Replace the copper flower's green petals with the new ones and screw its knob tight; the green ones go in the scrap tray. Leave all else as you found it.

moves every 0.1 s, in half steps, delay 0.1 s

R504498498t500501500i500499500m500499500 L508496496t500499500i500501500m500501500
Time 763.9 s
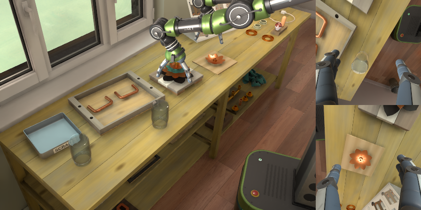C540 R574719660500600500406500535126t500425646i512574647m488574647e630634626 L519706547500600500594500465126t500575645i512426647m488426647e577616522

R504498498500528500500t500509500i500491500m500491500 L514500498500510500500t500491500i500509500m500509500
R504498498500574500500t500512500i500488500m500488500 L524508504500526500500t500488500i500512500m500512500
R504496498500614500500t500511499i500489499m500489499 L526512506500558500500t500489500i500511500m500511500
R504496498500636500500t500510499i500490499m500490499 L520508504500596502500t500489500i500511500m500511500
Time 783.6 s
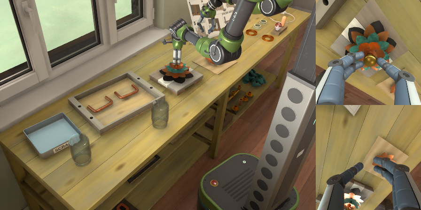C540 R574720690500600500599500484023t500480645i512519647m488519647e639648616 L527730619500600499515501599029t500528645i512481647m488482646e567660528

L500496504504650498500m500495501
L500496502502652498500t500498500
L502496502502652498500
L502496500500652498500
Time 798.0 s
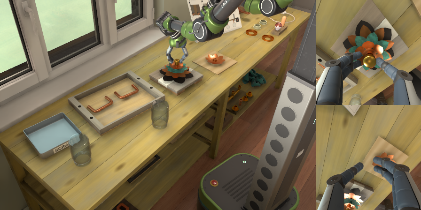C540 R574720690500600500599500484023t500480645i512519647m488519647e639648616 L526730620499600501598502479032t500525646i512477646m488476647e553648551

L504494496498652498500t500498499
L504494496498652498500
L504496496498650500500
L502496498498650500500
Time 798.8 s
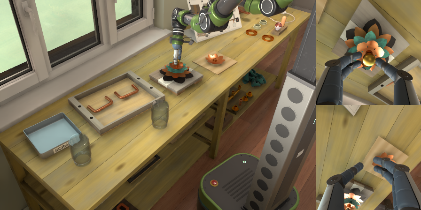C540 R574720690500600500599500484023t500480645i512519647m488519647e639648616 L527730620501600501470502405031t500524645i512477646m488476647e559643561

L502498494498652502500
L500498494498650504500t500500501
L500496494500650504500t500501500
L500496494500650502500t500501500
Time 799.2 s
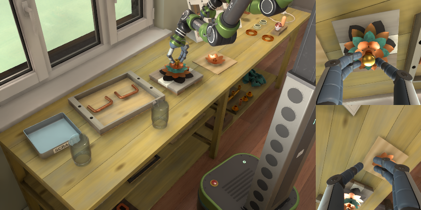C540 R574720690500600500599500484023t500480645i512519647m488519647e639648616 L527730620501600500409501458031t500524645i512477646m488476647e566652549

L500498494500650502500
L500498496502650502500
L498498496502642504500t500496500i500504500m500505500
L496496498504620504500
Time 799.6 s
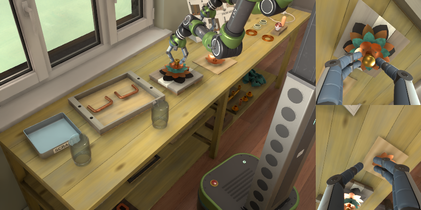C540 R574720690500600500599500484023t500480645i512519647m488519647e639648616 L527730620502600499408502539031t500525645i512477646m488476647e570659534

L496496500504590504500t500501500i500505500m500506500
L498496500504556502500i500505500m500506500
Lt500502500i500505500m500503500
Li500505500m500500499
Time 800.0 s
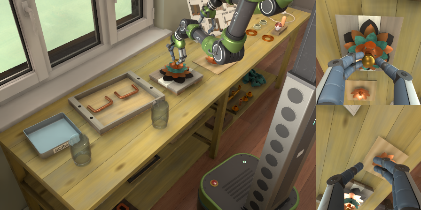C540 R574720690500600500599500484023t500480645i512519647m488519647e639648616 L527730620500600500436500577026t500525645i512482647m488482647e571661527

Lt500498500i500501500m500503499
Lt500494498i500504498m500506498
hold
L498500500500496500500m500506498
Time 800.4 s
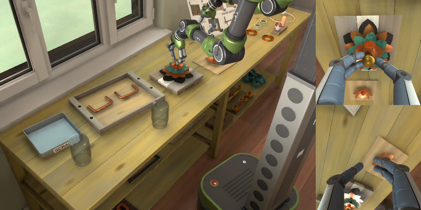C540 R574720690500600500599500484023t500480645i512519647m488519647e639648616 L527730620500600500438500579023t500522645i512483647m488483647e571661527

L500498500500472500500
L500498498500442500500t500497500i500504499
L500498498500406500500
L500498500500378500500
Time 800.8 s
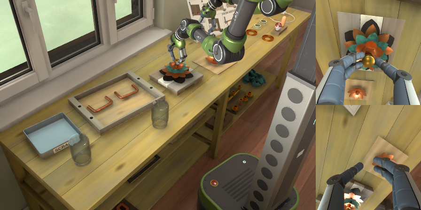C540 R574720690500600500599500484023t500480645i512519647m488519647e639648616 L527730620501600500425500567022t500522645i512483646m488483647e571660528

L500498500500360502500
L498498500500350502500
L498498500500348502500
L498498500498348502500
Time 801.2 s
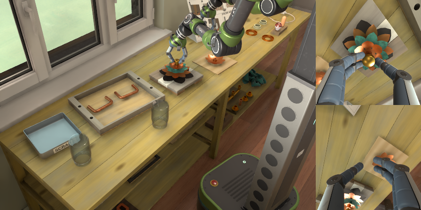C540 R574720690500600500599500484023t500480645i512519647m488519647e639648616 L527730620501600500400501498022t500522645i512484646m488483647e570658537

L498498500498348502500
L498498500498348502500
L496498500498348500500
L496498498498348500500
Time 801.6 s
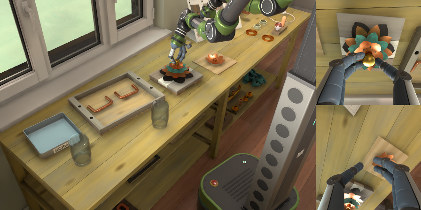C540 R574720690500600500599500484023t500480645i512519647m488519647e639648616 L527730620500600501434501424022t500522645i512484646m488483646e565650552

L496498498498346498500
L496498498498346498500
L498498496500346498500
L498498496500348498500
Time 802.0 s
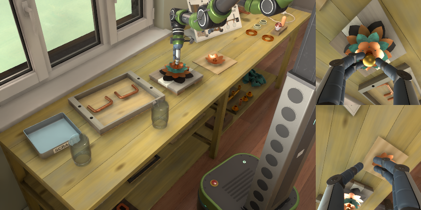C540 R574720690500600500599500484023t500480645i512519647m488519647e639648616 L527730620499600500502500400022t500523645i512484646m488484646e557640563

L498498496500348498500
L498498496502346498500
L498498496502346498500t500495499i500501500
L500498496502346498500
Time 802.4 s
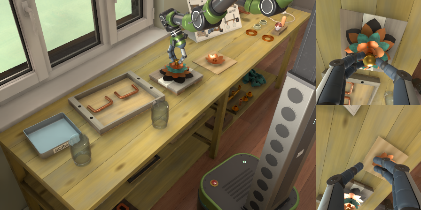C540 R574720690500600500599500484023t500480645i512519647m488519647e639648616 L527730620498600499582501442022t500524645i512485646m488485646e551640561

L500498496504346496500
L500498498504346498500m500502500
L502498498504346498500
L502498498504346498500
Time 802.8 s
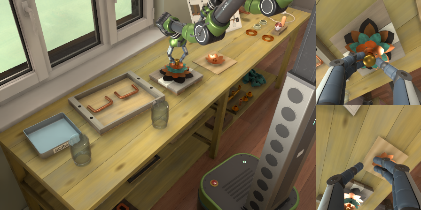C540 R574720690500600500599500484023t500480645i512519647m488519647e639648616 L527729620499600498598502521022t500524645i512484646m488485646e554650548

L502498498504346500500t500494498
L500498500506346500500m500503499
L500498500506348502500
L500498500506354502500t500496499m500502499
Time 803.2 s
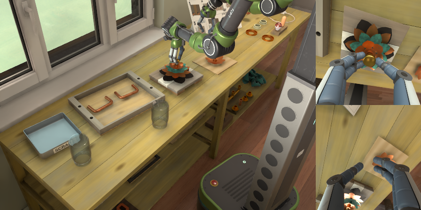C540 R574720690500600500599500484023t500480645i512519647m488519647e639648616 L527729620500600497549502587022t500523645i512484646m488485647e562657534

L500498500506378502500t500498500i500501500m500501500
L500498502506412502500t500501500i500499500m500499500
L498498502506468502500t500502500i500498500m500498500
L498498500504524500500t500503500i500496500m500497500
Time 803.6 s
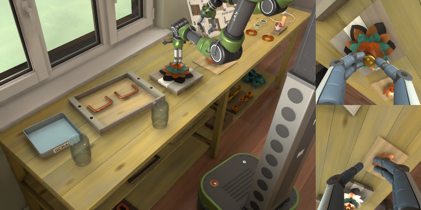C540 R574720690500600500599500484023t500480645i512519647m488519647e639648616 L527729620500600499489501599024t500525645i512484647m488483647e568660527

L500498500502578500500t500503500
L500498500502616500500t500501500m500498500
L500498502502638500500t500498500i500495500m500495500
L500496502504648498500m500495500
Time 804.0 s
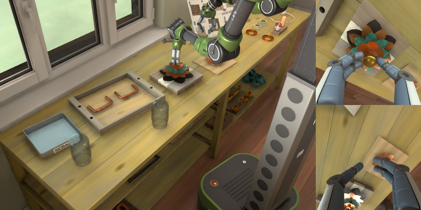C540 R574720690500600500599500484023t500480645i512519647m488519647e639648616 L527730619500600498529502596030t500527645i512480647m488481647e566660529

L500496502502650498500
L502496502502652498500
L502496500502652498500
L502496500500652498500t500498500
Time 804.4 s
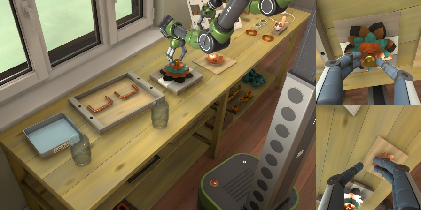C540 R574720690500600500599500484023t500480645i512519647m488519647e639648616 L526730620499600500590501544033t500526645i512476647m488476647e558655540

L504496500500650498500
L504496498498650498500
L504496498498650498500
L504496496498652498500t500498500
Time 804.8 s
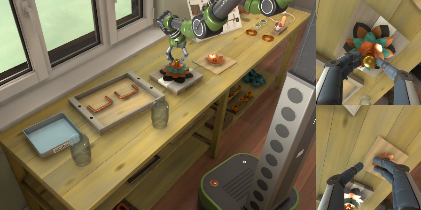C540 R574720690500600500599500484023t500480645i512519647m488519647e639648616 L526730620498600501596502473032t500526646i512476647m488476647e552646553

L502496496498652498500
L502496496498652498500
L502496498498652500500
L504496496498650500500
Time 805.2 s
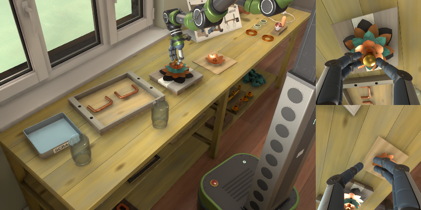C540 R574720690500600500599500484023t500480645i512519647m488519647e639648616 L526730620500600501535501406032t500525646i512476647m488476647e553639563

L502496496498650502500t500498499
L502496496498650502500
L502496494498652502500
L502496494498652502500
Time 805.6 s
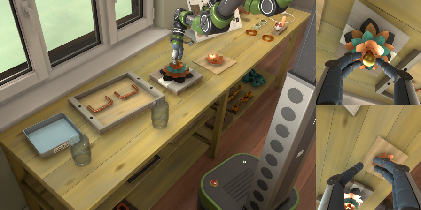C540 R574720690500600500599500484023t500480645i512519647m488519647e639648616 L527730621501600501455502411031t500524645i512476647m488476647e560645559

L500496494498652504500
L500498494500652504500
L500498494500652504500t500500501
L500498494500650502500t500501501
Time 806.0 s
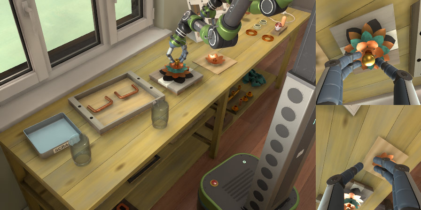C540 R574720690500600500599500484023t500480645i512519647m488519647e639648616 L527730620501600500403501474030t500524645i512476647m488476647e567654546

L500498496500648502500t500501500
L498498496502644502500t500497500i500503500m500503500
L498496498504624502500t500495500i500505500m500505500
L496496498504598502500t500499500i500505500m500505500
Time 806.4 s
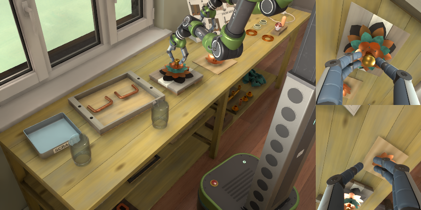C540 R574720690500600500599500484023t500480645i512519647m488519647e639648616 L527730620502600498415502552029t500524646i512477647m488477647e570659532

L498496500504562502500t500501500i500505500m500505500
L498498500502534502500i500505500m500505500
Li500505500m500501500
Lt500497499i500502499m500502499
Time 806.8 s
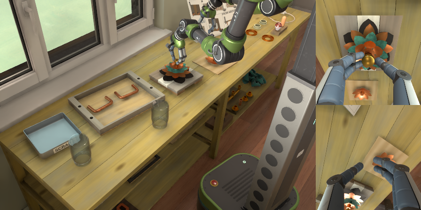C540 R574720690500600500599500484023t500480645i512519647m488519647e639648616 L527730620500600500438500578025t500524646i512482647m488482647e571661527

L498498498t500493498i500504498m500505498
hold
L498498498500498500500t500494498i500505498m500506498
L500498498500476500500t500492497i500508497m500508497
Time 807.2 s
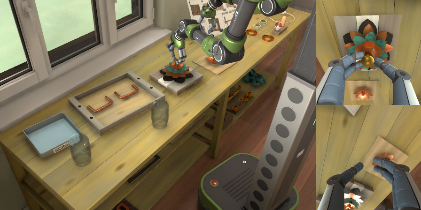C540 R574720690500600500599500484023t500480645i512519647m488519647e639648616 L527730620500600500439500579022t500521645i512482647m488482647e571661527

L500498498500448500500t500492497m500509497
L500498498500412500500
L500498498500382500500
L500498498500362502500
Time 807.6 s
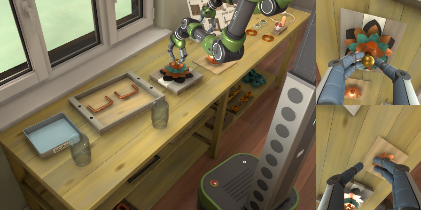C540 R574720690500600500599500484023t500480645i512519647m488519647e639648616 L527730620501600500418501557021t500521645i512483646m488483646e571660529

L498498498500352502500
L498496498500350504500
L498496498500348502500
L498496498498348502500
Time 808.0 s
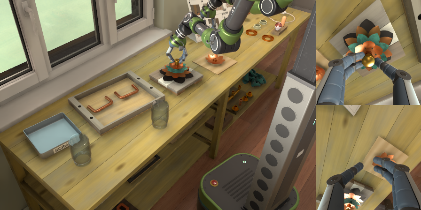C540 R574720690500600500599500484023t500480645i512519647m488519647e639648616 L527730620501600501402501481021t500521644i512483646m488483646e569656540

L498496498498348502500
L498496498498348500500
L498496498498348500500
L498496498498348500500
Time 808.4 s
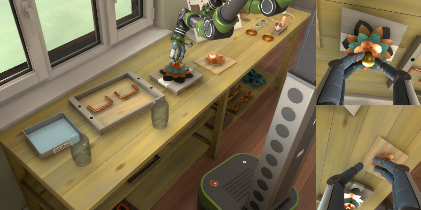C540 R574720690500600500599500484023t500480645i512519647m488519647e639648616 L527730620500600501448501415021t500521644i512483646m488483646e564648554

L498496496498348498500
L498496496500348498500
L498496496500348498500
L498496496500348498500
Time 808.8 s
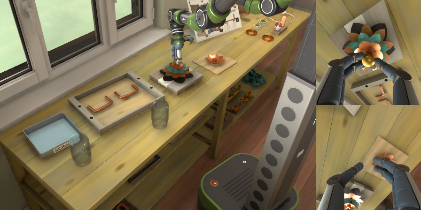C540 R574720690500600500599500484023t500480645i512519647m488519647e639648616 L527730620499600501528501404021t500521644i512483646m488483646e556640563

L498496498500348498500
L498496498502346498500
L500496498502346498500
L500496498504346498500
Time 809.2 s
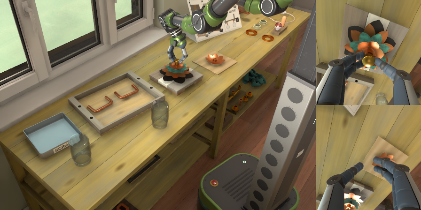C540 R574720690500600500599500484023t500480645i512519647m488519647e639648616 L527730620498600499590501456021t500522645i512484646m488484646e552642558

L500496498504346498500
L500496498504346498500t500490498i500505499m500506498
L500496498504346498500
L500496498504346498500
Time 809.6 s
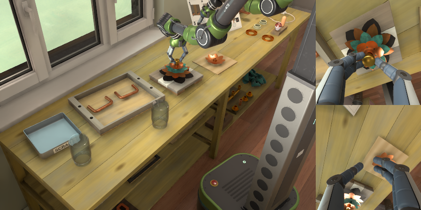C540 R574720690500600500599500484023t500480645i512519647m488519647e639648616 L527729620499600498596502527021t500522645i512484646m488484646e555652545

L500498498506348500500
L500498498506348500500
L500496498506352502500
L500496500506372502500
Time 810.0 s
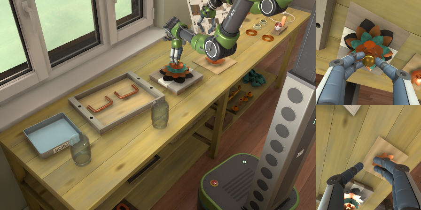C540 R574720690500600500599500484023t500480645i512519647m488519647e639648616 L527729620500600498536502593021t500522645i512484646m488484646e564658532

L500496500506398502500
L500490500506434502500
L500484500504464502500
L498476500502484502500
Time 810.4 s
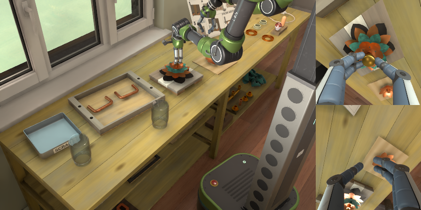C540 R574720690500600500599500484023t500480645i512519647m488519647e639648616 L527729620501600499483501599021t500522645i512484647m488483646e569661527

L500474500
L500478500
hold
hold
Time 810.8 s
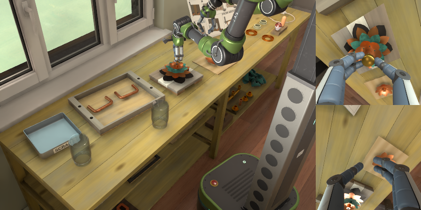C540 R574720690500600500599500484023t500480645i512519647m488519647e639648616 L527726620500600500479500598021t500521645i512483647m488483647e570661526

hold
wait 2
R494498486500498500500 L502496486
R484500472500494500500 L504496468
R465500446500488500500 L505496436
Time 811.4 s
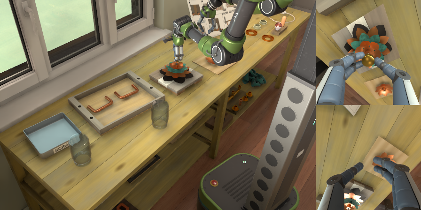C540 R574720689500600500599500485023t500480645i512519647m488519647e639648616 L527725620500600500479500598021t500521645i512483647m488483647e570661526

R449500423500482500500 L507496404
R435500401500478500500 L506494376
R424502387500474500500 L508494360
R418504379500472500500 L508494352
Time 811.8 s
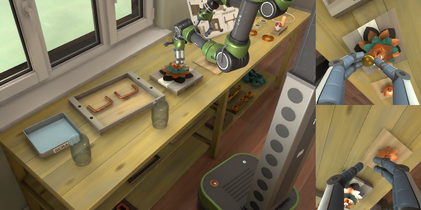C540 R567721679500600500600500493023t500480645i512519647m488519647e638650611 L528725607500600500479500598021t500521645i512483647m488483647e575663515

R416504377500472500500 L510498350
R416506375500472500500 L510508352
R418504375500472502500 L510526358
R416504377500472502500 L508558378
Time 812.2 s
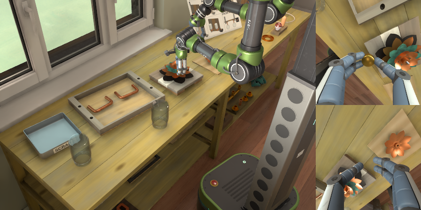C540 R554722660501600500600499508023t500480645i512519647m488519647e634652603 L529725584500600500479500598021t500521645i512483647m488483647e586663498

R416504377500472502500 L509590404
R416504377500470500500 L505616438
R418504379498470500500 L504628468
R422504383498472500500 L502616486
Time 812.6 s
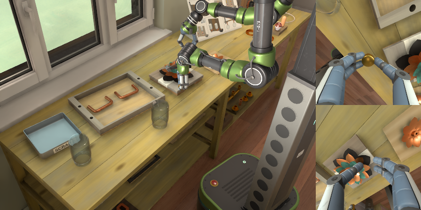C540 R541722640500600501597500524023t500480645i512519647m488519647e629652598 L530737567500600500479500598021t500521645i512483647m488483647e595661492

R431506393498476500500 L502596496
R449510421500482502500 L502568496
R469516450500486502500 L502544498t500493498i500505498m500506498
R488514474 L504524498t500498499i500502499m500502499
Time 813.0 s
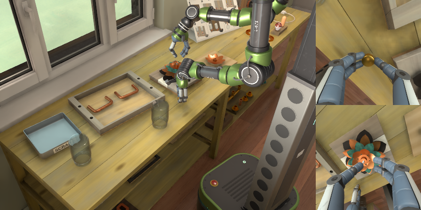C540 R529724623501600500593499537023t500480645i512519647m488519647e622649594 L530754565500600500479500598021t500521645i512483647m488483647e592662495

R496508488 Lt500501500i500499500m500499500
R500504496 Lt500502500i500498500m500498500
Lt500503500i500497500m500497500
Lt500504500i500496500m500496500
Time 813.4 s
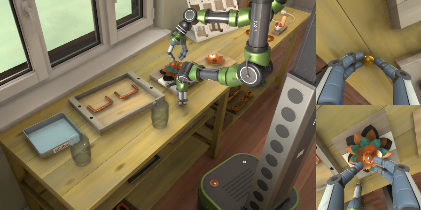C540 R527726620500600500591500541023t500480645i512519647m488519647e620648593 L530757565500600500479500598024t500522645i512482647m488481647e591662495

Lt500505500i500493500m500493500
Lt500503500m500495500
Lt500501500
hold
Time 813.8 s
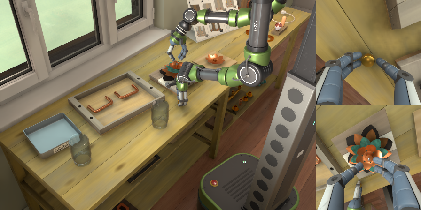C540 R527726620500600500591500541023t500480645i512519647m488519647e620648594 L530757565500600500479500598034t500527645i512476647m488476647e591662496

hold
hold
hold
R504498500 L502498502
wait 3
R502512500 L502488500
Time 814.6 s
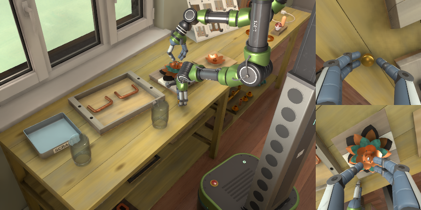C540 R527726620500600500591500541023t500480645i512519647m488519647e620648594 L531757566500600500479500598036t500527645i512474647m488474647e591662496

R502524500 L502474500
R502540500 L502456500
R502546502 L502446498
R502544500 L502446498
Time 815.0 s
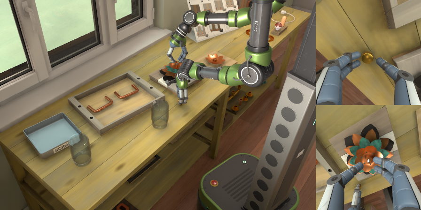C540 R527730620500600500591500541023t500480645i512519647m488519647e619647594 L530752566500600500479500598036t500527645i512474647m488474647e592662495

R502534500 L502454498
R502520500 L502470498
hold
hold
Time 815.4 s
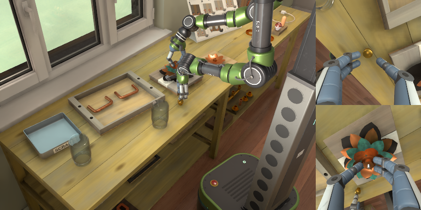C540 R527735620500600500591500540023t500480645i512519647m488519647e616645596 L530746566500600500479500598036t500527645i512474647m488474647e594661493

Rt500504500i500496500m500496500
Ri500495500m500495500 L502498500
Rt500505500i500495500
Rt500505500i500495500m500495500
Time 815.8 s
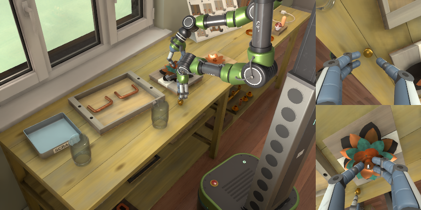C540 R527736620500600500591500541016t500483645i512516647m488516647e616645596 L531745565500600500479500598036t500527645i512474647m488474647e594661493

Rt500499500i500495500m500495500
Rt500499500i500495500m500500499
Rt500504499i500498499m500498499
Rt500510497i500498498m500497498
